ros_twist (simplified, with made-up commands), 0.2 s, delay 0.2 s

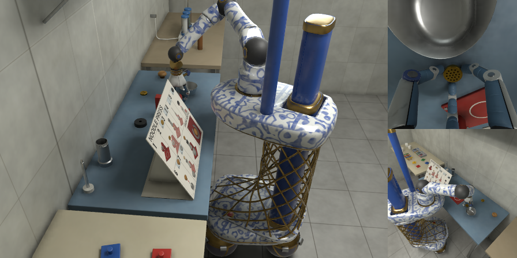R 472 -17 15, 1 -1 -100, -79 61 -1, 41, tips 0 -27 147, 25 14 146, -25 15 146. Base. Camera -417 1279 928, 43 -70 -58, -86 -52 -1

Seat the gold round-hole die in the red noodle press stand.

twist: {linear: {x: 0.000, y: 0.000, z: 0.000}, angular: {x: 0.00, y: 0.00, z: 0.00}}
gripper: {position: 0.021}
thumb: {thumb_x: 0.000, thumb_y: -0.018, thumb_z: 0.001}
index: {index_x: 0.018, index_y: 0.009, index_z: 0.000}
middle: {middle_x: 0.008, middle_y: -0.004, middle_z: 0.005}
cmd_vel: {linear: {x: 0.000, y: 0.000}, angular: {z: 0.00}}
